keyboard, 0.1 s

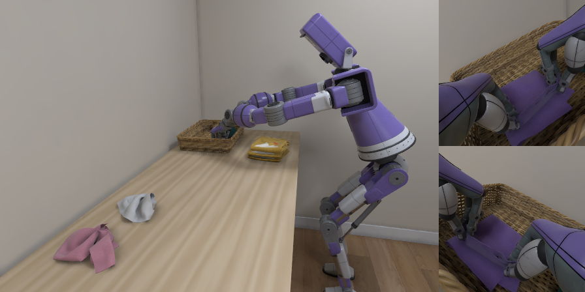R 18 490 1705, -7 97 -24, -100 -7 4, 0, tips 13 38 125, 17 51 125, 6 50 127, -13 47 122. L -10 491 1602, 6 97 25, 87 7 -50, 0, tips 14 -39 125, 20 -51 126, 4 -51 125, -12 -47 122. Base. Camera 1333, -1 30 95, 100 3 0

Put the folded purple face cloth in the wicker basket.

R> thumb -1 -16 4 index 0 12 3 middle -1 12 2 ring -1 10 2 L> thumb -1 16 5 index 1 -15 4 middle -1 -10 2 ring 0 -9 0
